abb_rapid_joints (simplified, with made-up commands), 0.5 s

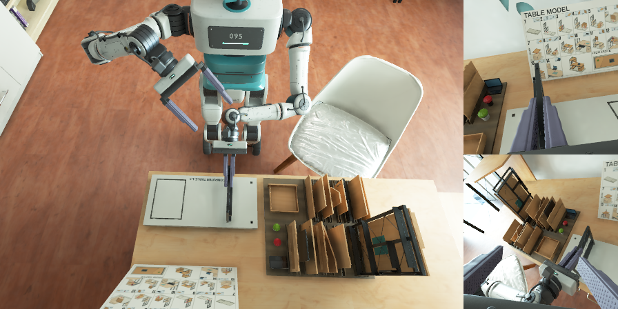R joints 99 48 -65 104 104 -71 -131, 505 -72 501, 38 65 -66, 35 -76 -55, 128. L joints 51 8 -71 92 -5 -81 -108, 619 -14 204, 87 -1 -50, -1 -100 0, 10. Torso joints 380. Base. Camera 938 -10 1108, -44 1 -90, -2 100 2
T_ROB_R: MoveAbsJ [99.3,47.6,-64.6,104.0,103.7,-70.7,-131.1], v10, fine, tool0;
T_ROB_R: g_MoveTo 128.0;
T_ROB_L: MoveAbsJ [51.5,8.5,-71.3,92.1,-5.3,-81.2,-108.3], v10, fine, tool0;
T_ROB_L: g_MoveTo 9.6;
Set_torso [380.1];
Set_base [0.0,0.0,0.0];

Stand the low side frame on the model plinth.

T_ROB_L: MoveAbsJ [51.2,8.4,-71.6,91.4,-5.7,-80.6,-107.8], v20, fine, tool0;
T_ROB_L: g_MoveTo 24.6;
Set_base [0.3,0.0,0.0];
